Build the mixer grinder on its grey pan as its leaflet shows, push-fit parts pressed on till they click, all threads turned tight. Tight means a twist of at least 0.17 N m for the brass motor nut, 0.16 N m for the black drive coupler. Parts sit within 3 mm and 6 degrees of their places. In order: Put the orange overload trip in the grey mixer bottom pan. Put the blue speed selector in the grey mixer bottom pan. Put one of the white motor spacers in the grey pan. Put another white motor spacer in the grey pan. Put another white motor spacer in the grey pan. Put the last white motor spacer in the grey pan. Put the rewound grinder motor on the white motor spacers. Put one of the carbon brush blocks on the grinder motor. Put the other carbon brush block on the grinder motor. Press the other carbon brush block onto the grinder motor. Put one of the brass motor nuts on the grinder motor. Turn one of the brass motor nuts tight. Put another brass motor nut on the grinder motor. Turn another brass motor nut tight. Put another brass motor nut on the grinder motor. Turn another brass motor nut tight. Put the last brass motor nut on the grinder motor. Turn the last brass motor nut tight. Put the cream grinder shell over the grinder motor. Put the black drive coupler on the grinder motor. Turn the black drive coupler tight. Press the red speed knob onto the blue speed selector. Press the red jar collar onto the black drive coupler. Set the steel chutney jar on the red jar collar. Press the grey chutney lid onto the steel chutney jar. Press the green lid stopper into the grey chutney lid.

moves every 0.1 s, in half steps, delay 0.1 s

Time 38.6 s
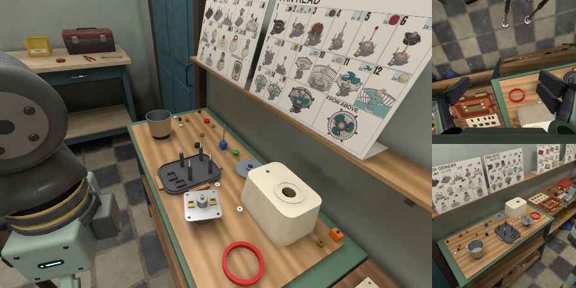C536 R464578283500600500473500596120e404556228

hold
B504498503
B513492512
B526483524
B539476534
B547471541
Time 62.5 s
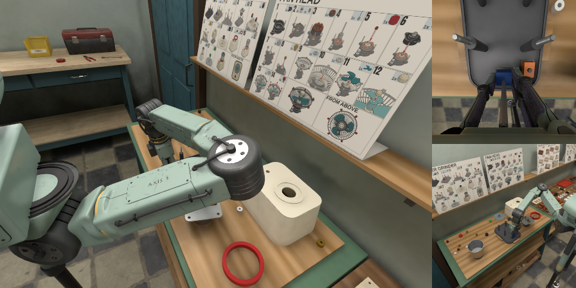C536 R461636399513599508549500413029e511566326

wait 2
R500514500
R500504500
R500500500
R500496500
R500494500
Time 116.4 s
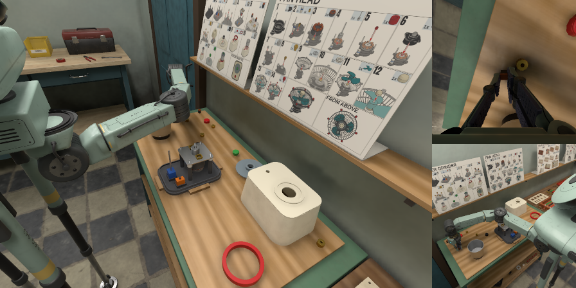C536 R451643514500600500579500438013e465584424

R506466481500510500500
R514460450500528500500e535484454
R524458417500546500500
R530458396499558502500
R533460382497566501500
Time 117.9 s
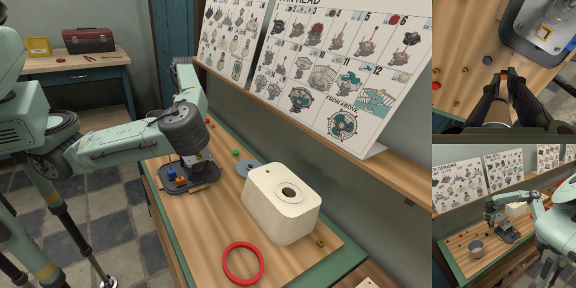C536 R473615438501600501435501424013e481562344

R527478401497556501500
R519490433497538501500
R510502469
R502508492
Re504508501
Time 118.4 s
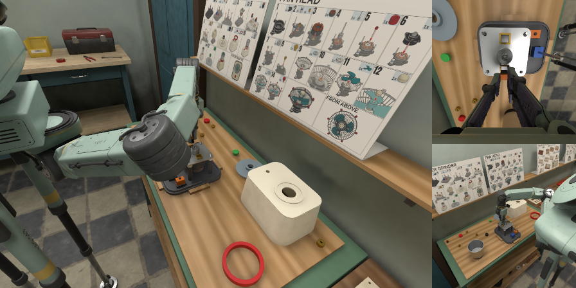C536 R478612420500600500413500451013e475559330

R500502500
hold
hold
R500508500500504500500
R498514499500506500500
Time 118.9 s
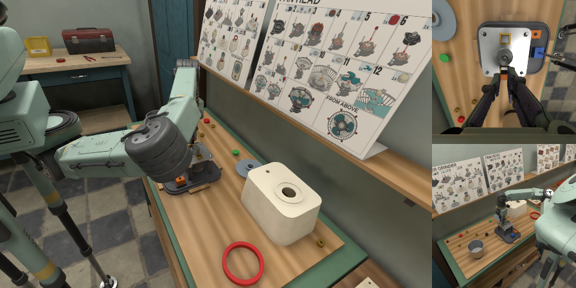C536 R478613420500600500413500451013e475560330

R498516499
R500514500
R502518501
R500518500
R500514500
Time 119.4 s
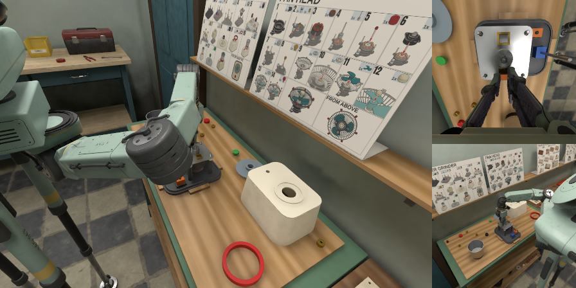C536 R478617420500600500412500453013e476561330

R500512500
hold
hold
R500516500
R500522500
R500524500
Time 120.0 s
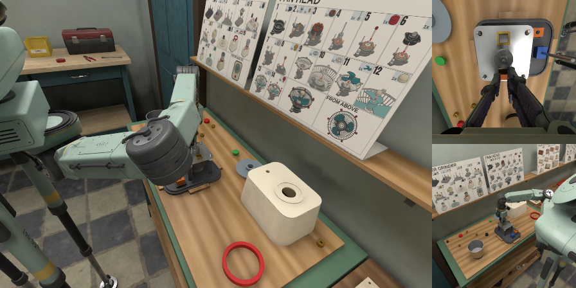C536 R478618420500600500412500453013e476562330

R500524500
hold
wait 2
R500514500
R500506500
R500502500
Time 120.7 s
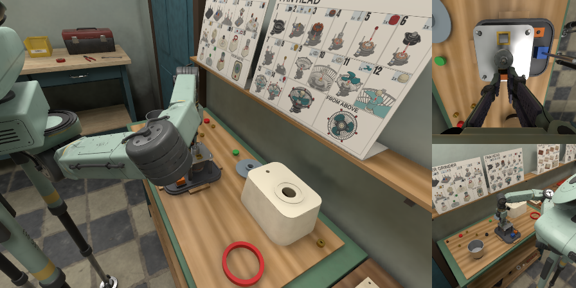C536 R478618420501600500412501453013e476562330

R500498500
hold
R500498500
hold
hold
R500500500
hold
R500502500
hold
hold
R500502500500500500511
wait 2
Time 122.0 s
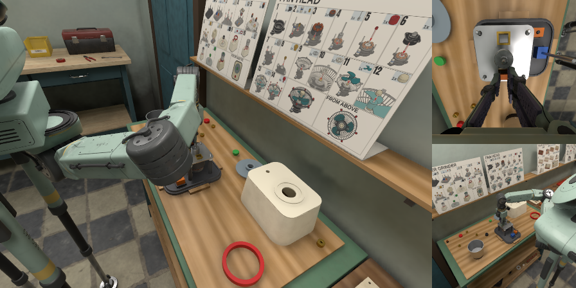C536 R478618420500600500412500453013e476562330

R500500500
hold
hold
R500492500
R500476500
R498466520502490501500
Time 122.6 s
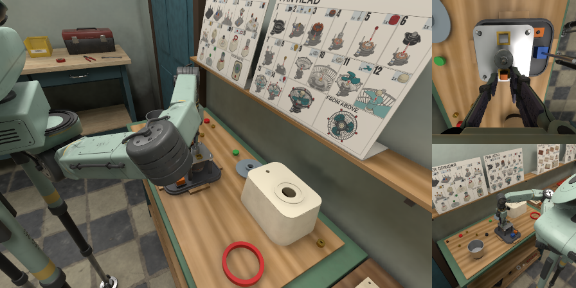C536 R478618420500600500412500453024e476561330

R493470555503474499500
R492482592506458495500e532506579
R493496615509444492500e537518602
R496510627509436490500
R497518631510430488500
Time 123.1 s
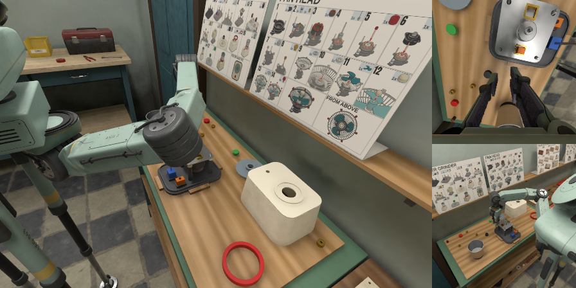C536 R477612437502600504428504431024e481561345

R499524632510426487500
R499526632511424485500
R499530636510420480500
R501530632509422478500
R503532633509420478500
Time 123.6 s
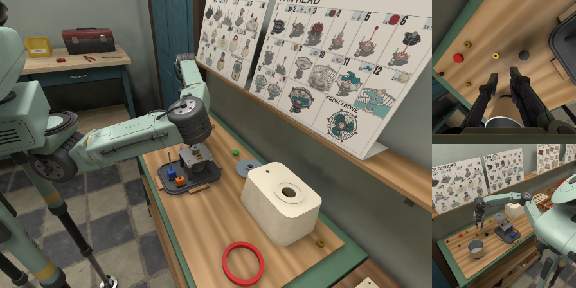C536 R476618471507599515488516402024e485568373

R503532633508420475500
R501532630506424473500
R501532632506426473500
R501532630505430472500
R504534629505434472500
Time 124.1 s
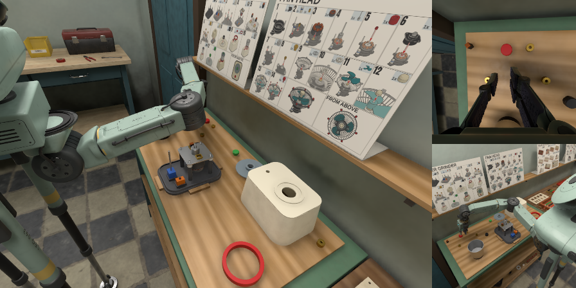C536 R475627509513595528562514423024e477577405

R503532618504444474500
R502530607503450476500
R501524576504466480500
R501518536504484489500
R504508508
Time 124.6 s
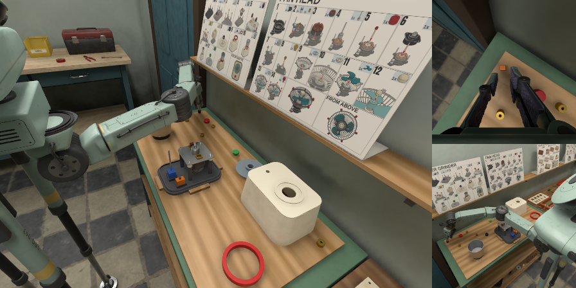C536 R475634534517592535589501455024e467582422

hold
hold
hold
hold
R506516508
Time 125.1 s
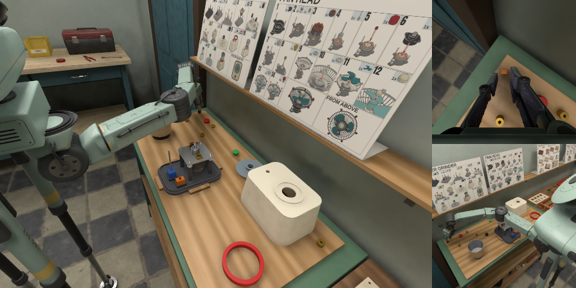C536 R475635535518591536590500456024e467582422

R511530518
R511536520499502502500
R507530517
R503516509
R501506503
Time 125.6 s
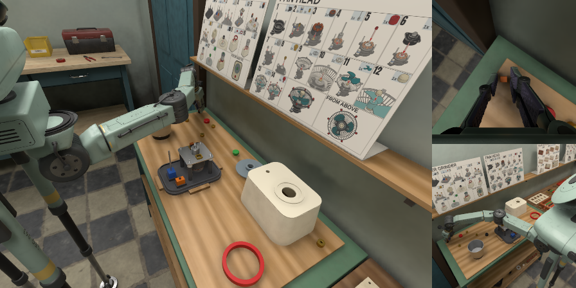C536 R477642539517592536590500455024e464586426

hold
hold
R500500500501500498483
hold
hold
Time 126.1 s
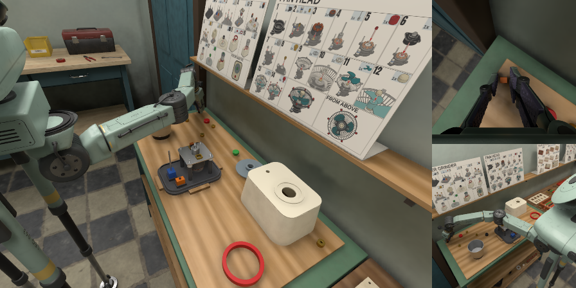C536 R477642539518591536589500455020e464587426

hold
hold
hold
R500496500
R496484492
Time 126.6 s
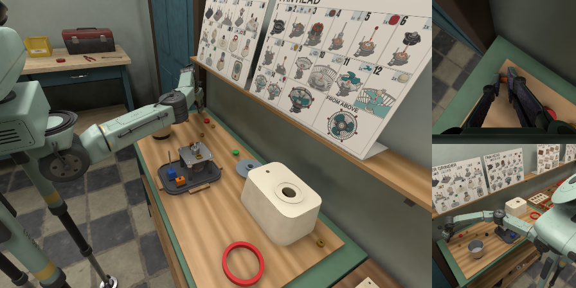C536 R477642539518591536589500455013e464587426

R493472481499502502500
R496464459498512506500
R501464435495522509500
R506464414494532513500
R508466402493540515500
